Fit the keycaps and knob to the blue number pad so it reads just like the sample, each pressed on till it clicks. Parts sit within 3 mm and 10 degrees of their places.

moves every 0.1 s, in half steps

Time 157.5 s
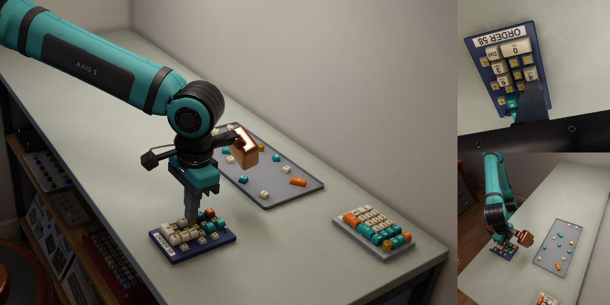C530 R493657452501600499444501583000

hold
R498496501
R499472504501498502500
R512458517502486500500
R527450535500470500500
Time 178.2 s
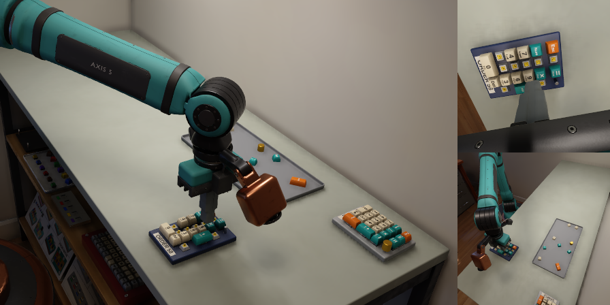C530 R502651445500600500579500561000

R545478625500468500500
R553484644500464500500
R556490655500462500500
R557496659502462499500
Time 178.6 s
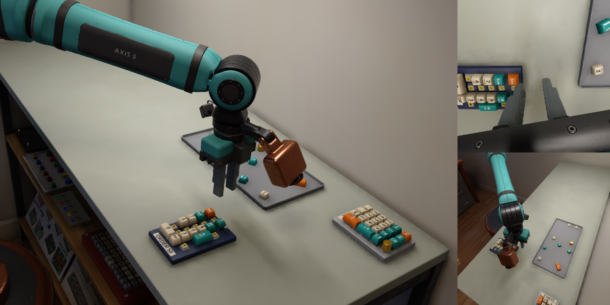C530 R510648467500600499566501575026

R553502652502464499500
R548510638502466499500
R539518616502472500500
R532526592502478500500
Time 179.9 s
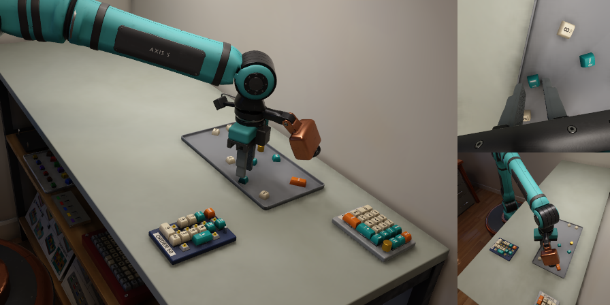C530 R521657496500600500546500589026

R498522500
R498516501
R501508506
R505502514
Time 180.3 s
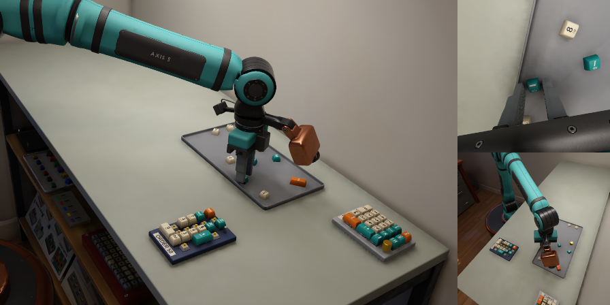C530 R521660496500600500546500589026

R508498520
R509496523
hold
R502498509
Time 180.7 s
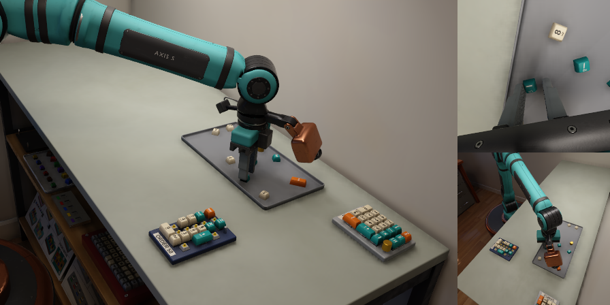C530 R522660499500600500546500589026

R496504499
R494510492
R494510492
R495506495
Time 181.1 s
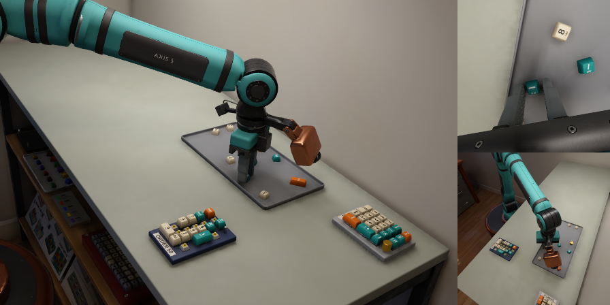C530 R522662498500600500546500589026

hold
R498498500500500500474
hold
hold
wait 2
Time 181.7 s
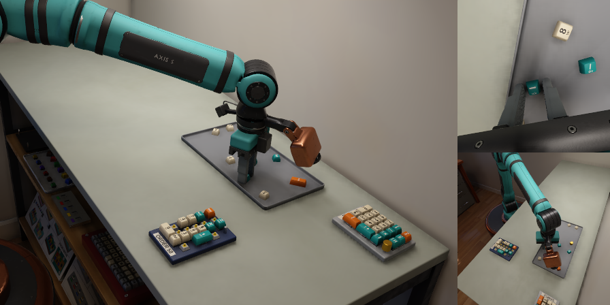C530 R522662498500600500546500589024

hold
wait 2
R496494501
R496482501
R496466499500502500500
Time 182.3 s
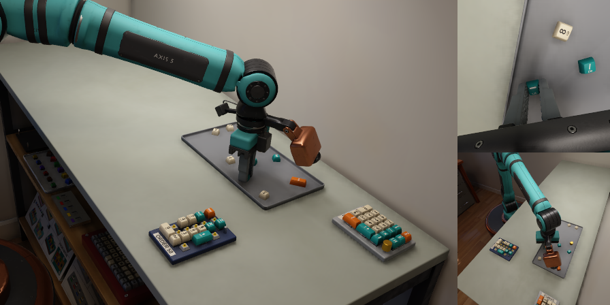C530 R522661498500600500546500589017

R494448488500514500500
R490438473500528500500
R482438453500550500500
R477444433500570500500
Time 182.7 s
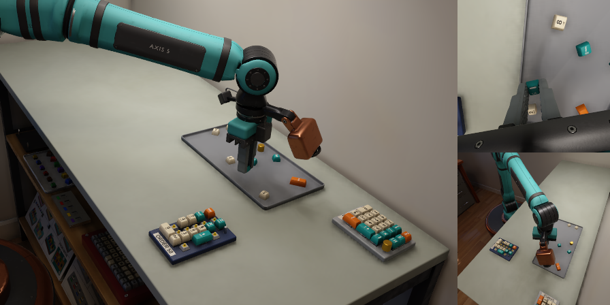C530 R521654495500600500556500583017

R472460417500590500500
R469472404500602500500
R466484398500610500500
R463490393498614501500
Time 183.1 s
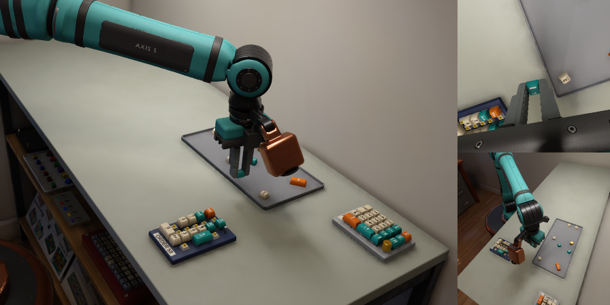C530 R516648479501600501593499537017

R463494393498616501500
R463498393498616501500
R465498393500614500500
R465500393500614500500
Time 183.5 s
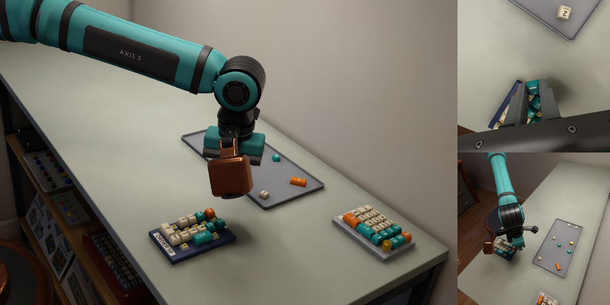C530 R511648462500600500597500475017

R466500400500608500500
R470504409500598502500
R474506426500582502500
R479510440500564502500
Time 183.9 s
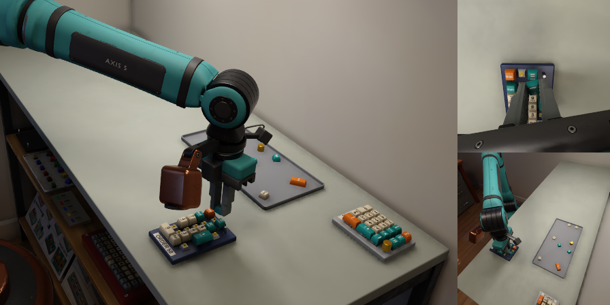C530 R507650448500600501571500429017

R483512457498546500500
R488512471498532500500
R491508484
hold
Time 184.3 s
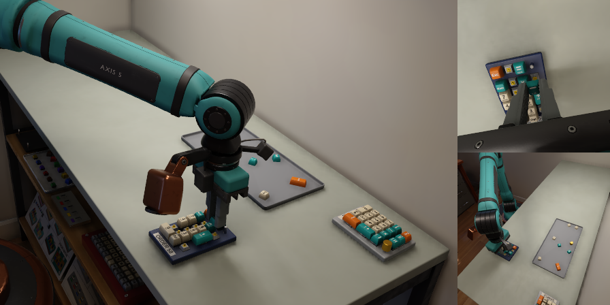C530 R505652443500600500557500418017

hold
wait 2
R498508500500502500500
R498518500
R498524500
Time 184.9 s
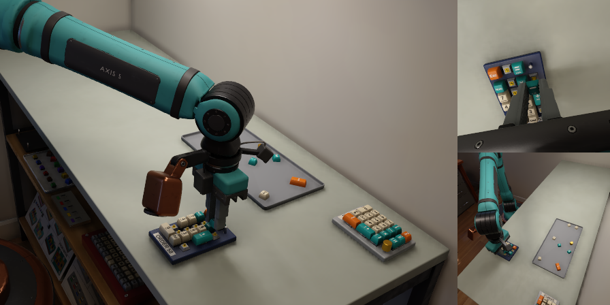C530 R505652443500600500556500417017

R498524501
R498518501
R498512501
hold
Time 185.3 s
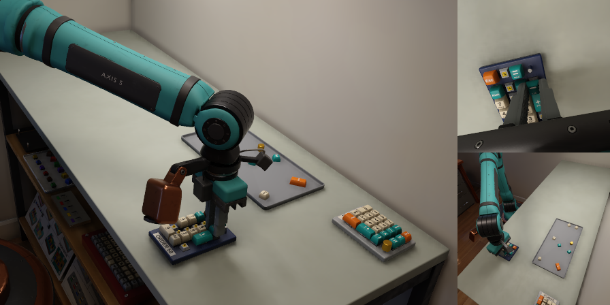C530 R505657443500600500556500417017

hold
hold
hold
R498500500500500500510
R498500500500500500505
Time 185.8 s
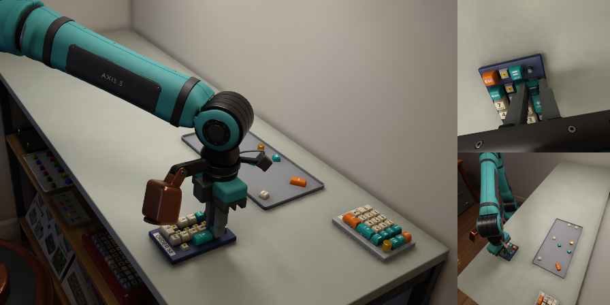C530 R505657443500600500556500417017

hold
R498500501
hold
hold
R498492501
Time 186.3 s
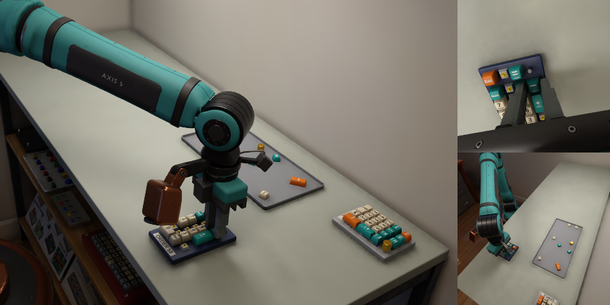C530 R505657443500600500556500417022

R498482501
R498478501
R500480502
hold
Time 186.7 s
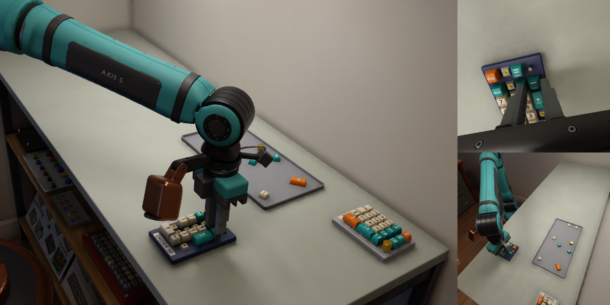C530 R505654443500600500556500417022

hold
hold
R498496500500498500478
hold
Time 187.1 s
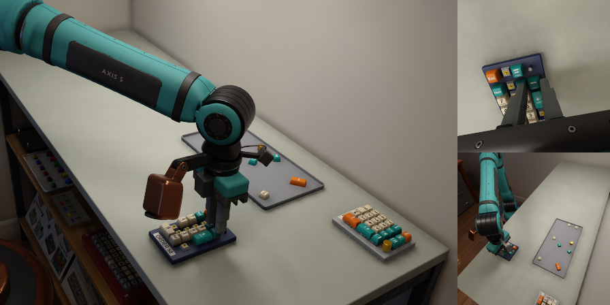C530 R506654443500600500556500417020

hold
hold
R496500501
R496510501
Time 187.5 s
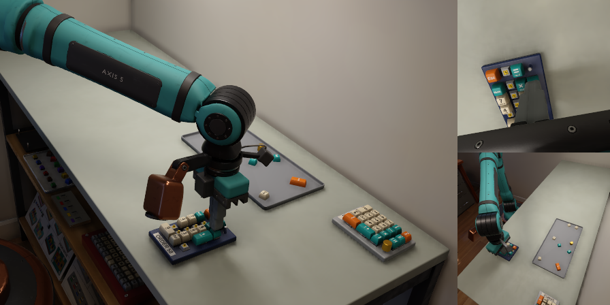C530 R506654443500600500557500418000

R496522501
R498530501
R498532501
R498526501
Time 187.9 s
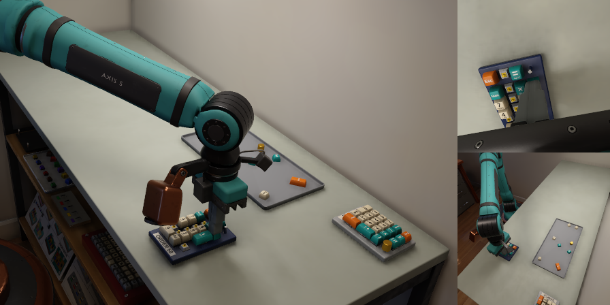C530 R505657443500600500557500418000

hold
hold
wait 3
R498496501
R499472504
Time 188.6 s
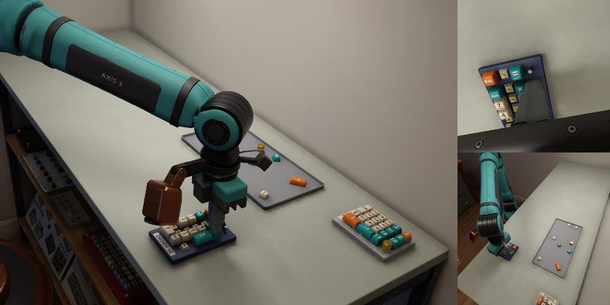C530 R505657443500600500557500418000

R503458521500490500500
R510450545500478498500
R518456580500462498500
R530468608500446500523
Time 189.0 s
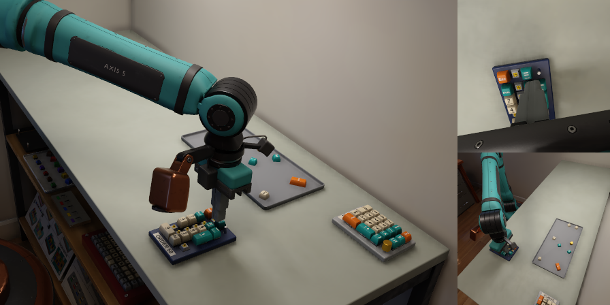C530 R507651448500600500564500423000

R540476637500432500500
R548484657500422500500
R548490671500416500500
R549494676502414500500
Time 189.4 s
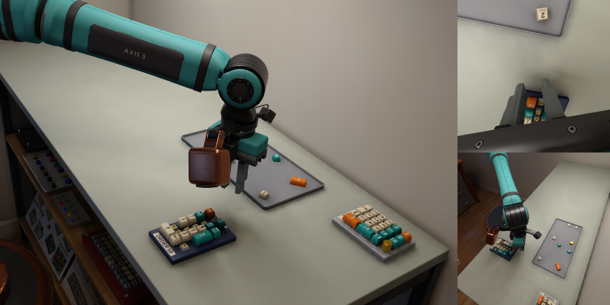C530 R514649471500600499588500453023

R551496678502412499500
R551498676502412499500
R553498677502412499500
R551502676500412498500
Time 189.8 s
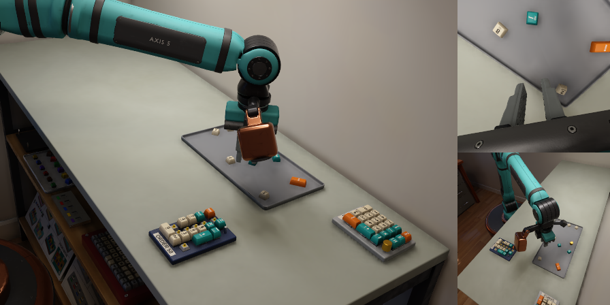C530 R522648498500600499600500500023

R550508666500418500500
R543514652502426500500
R536520626502438500500
R528526601502450499500
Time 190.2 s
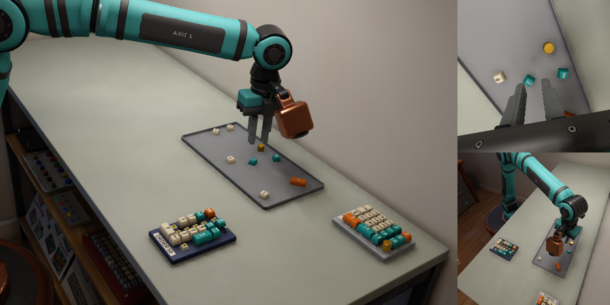C530 R529650523499600499591501541023

R520532572502464499500
R513536550502476499500
R506528528
R503516515500494500500
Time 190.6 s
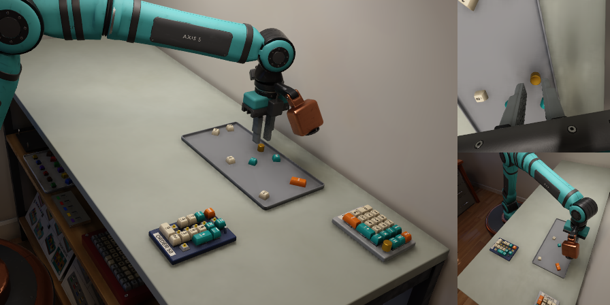C530 R532656532500600500583500556023

hold
hold
R498498500
hold
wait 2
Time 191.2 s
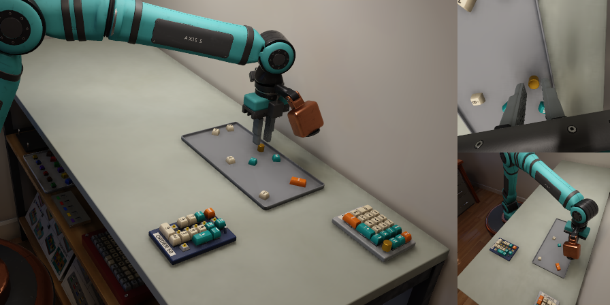C530 R533657533500600500583500556023

R496496499
hold
hold
R498506500
R498514500
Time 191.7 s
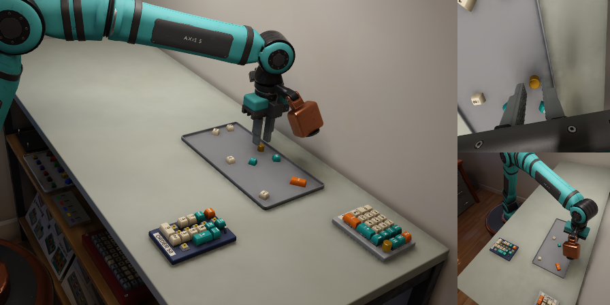C530 R532657533500600500583500556023

R498520500
R498520500
R498514500
R498508501
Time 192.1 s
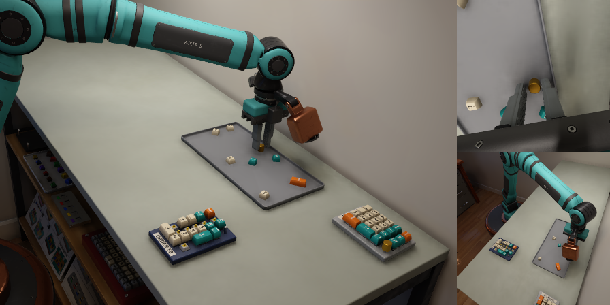C530 R533660533500600500583500556023

hold
R498500501500500498477
hold
hold
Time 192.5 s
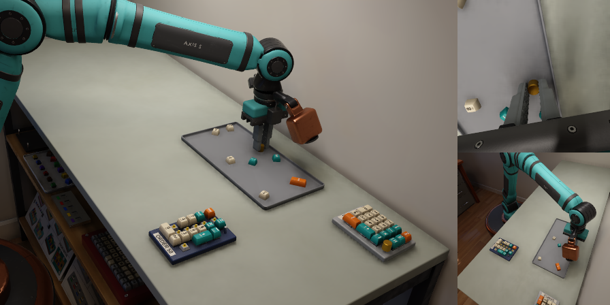C530 R533661533500600500583500556016

R498496500500500500500
R498494500
R498482501
R497466497
R490446481
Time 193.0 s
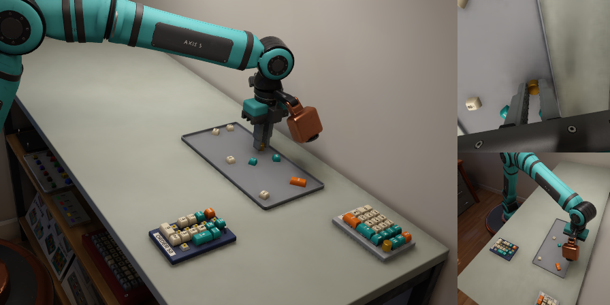C530 R533660533500600500583500556016

R485436458
R478436425
R470446399
R463460368
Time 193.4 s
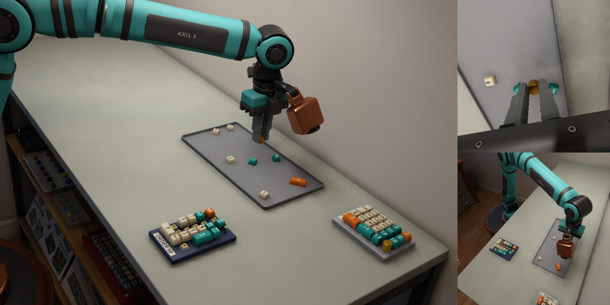C530 R530650523500600500583500556016

R457472350
R454482337
R453490333
R453494333
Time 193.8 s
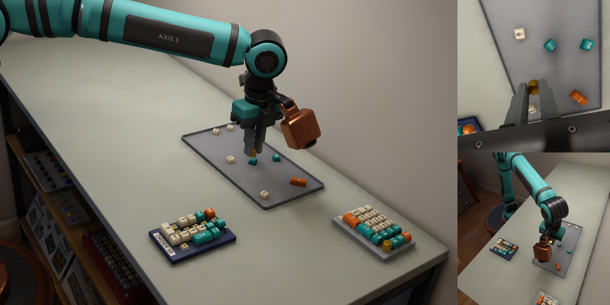C530 R524647499500600501583499556016

R453496333
R451498332
R453500333
R455502342
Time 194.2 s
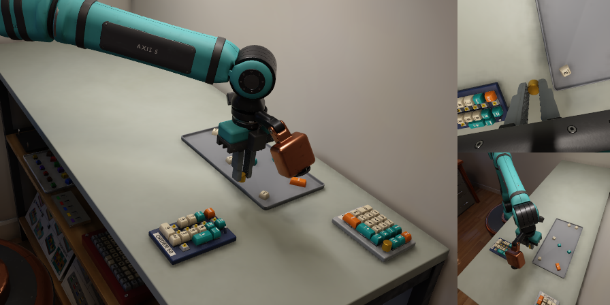C530 R517647473500600501583500556016

R459502357
R466506381
R473508405
R479512431
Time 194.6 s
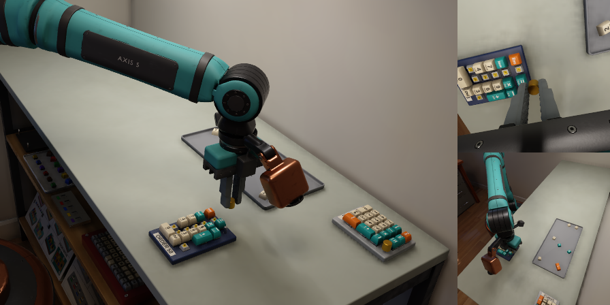C530 R512648452500600500583500556016

R484514453
R489510475
R494504488
hold
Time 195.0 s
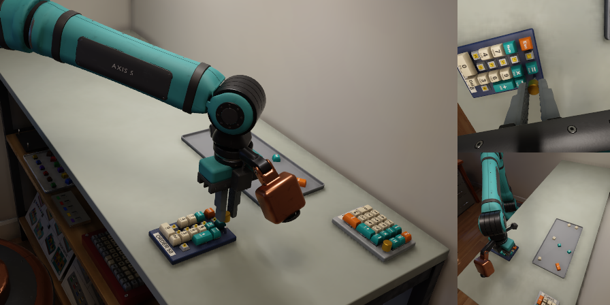C530 R510651446500600500583500556016

hold
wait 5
R500506502
R500516502
R500520502
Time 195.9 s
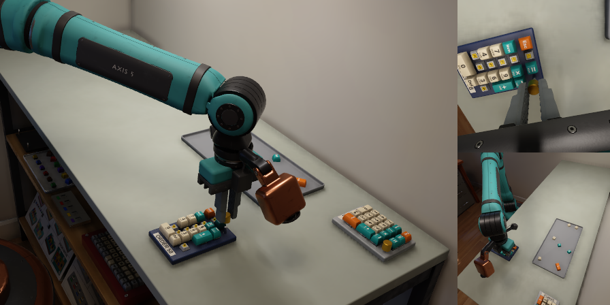C530 R510652446500600500583500556016

R498518501
R498512501
R498510501
R498506501
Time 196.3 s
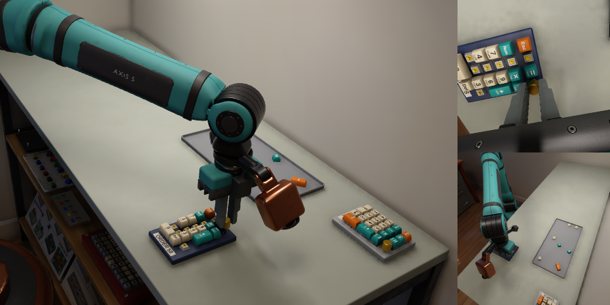C530 R510655446500600500583500556016

R498504501
R498502501
hold
hold
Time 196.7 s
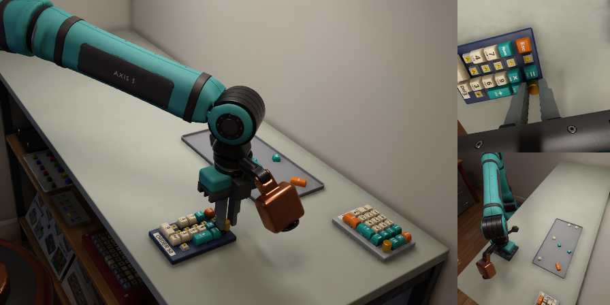C530 R510656446500600500583500556016

hold
R498502501
R498506501
R498508501
R498504501500500500510
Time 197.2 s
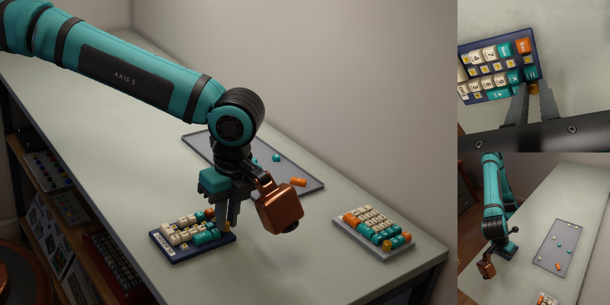C530 R510656446500600500583500556016

R498502501500500500505
hold
hold
R498496500
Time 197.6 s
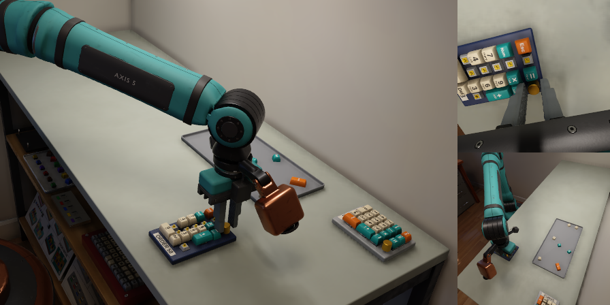C530 R510657446500600500583500556021

R498482500
R498470500
R496468499
hold
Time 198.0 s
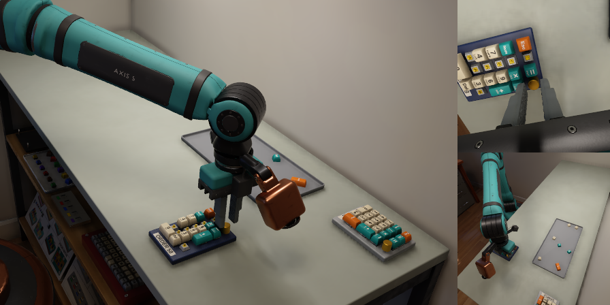C530 R511654446500600500583500556021

hold
hold
R498496501500500500479
hold
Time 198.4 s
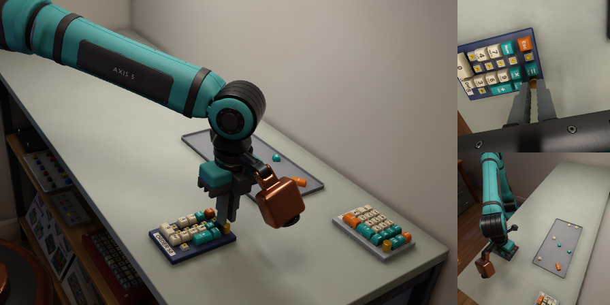C530 R510653446500600500583500556000

hold
hold
R498500501
R498508501
R498518501
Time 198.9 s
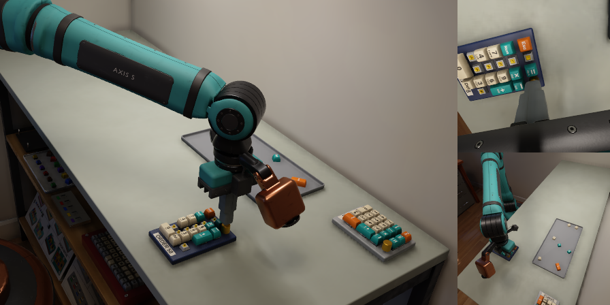C530 R510654446500600500583500556000

R498526501
R498530500
R498524500
R498524500
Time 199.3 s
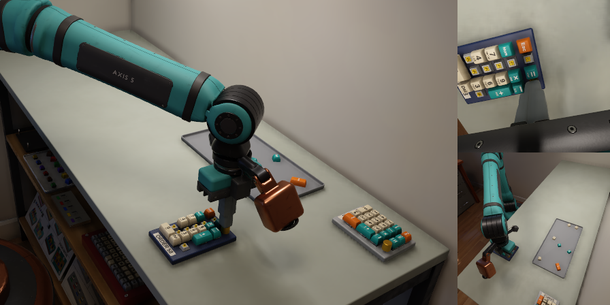C530 R510655446500600500583500556000

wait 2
R498502501
R497482503
R504470519500502500500
R512460538500506498500
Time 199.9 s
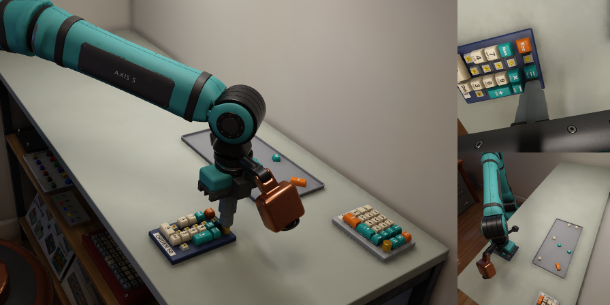C530 R511654446500600500583500556000

R523460567500512498500
R534468592500516500526
R547476618500522500500
R553484634500524500500
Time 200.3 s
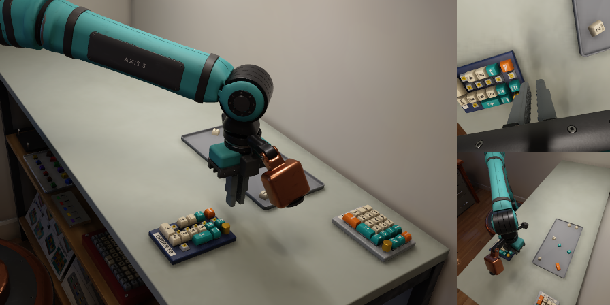C530 R515649459500600500587500550021

R557490643500526500500
R560494647500526500500
R560496649500526500500
R560496649502526499500
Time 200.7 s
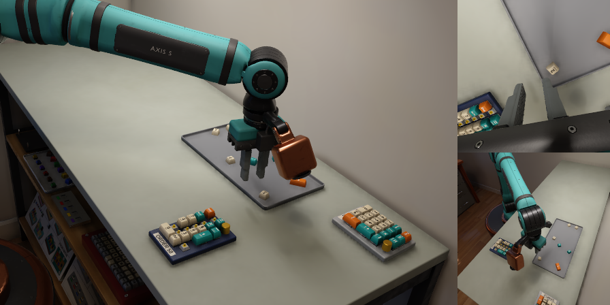C530 R525648481500600499593501537026

R560500649502528499500
R558502647502528499500
R556506638500526500500
R551512627500522500500
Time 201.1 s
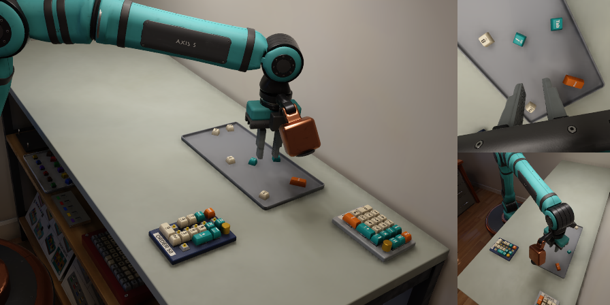C530 R534649505500600500597500523026

R541520606500518500500
R533526586502514499500
R523534561502510499500
R515536541502508499500
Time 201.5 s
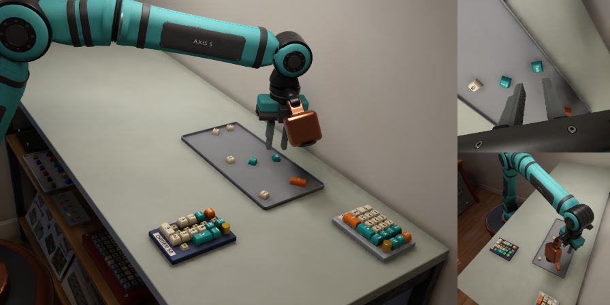C530 R540652518500600499599500514026

R507526524
R501514513500502500500
hold
hold
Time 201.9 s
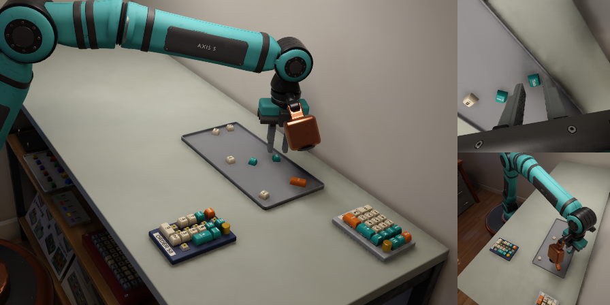C530 R542657523500600500599500512026

hold
R498510500
R498518500
R498522500
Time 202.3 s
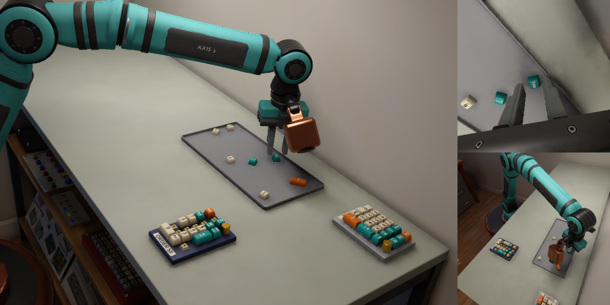C530 R542659522500600500599500512026

R496516501
R488508499
R478500499
R470498497
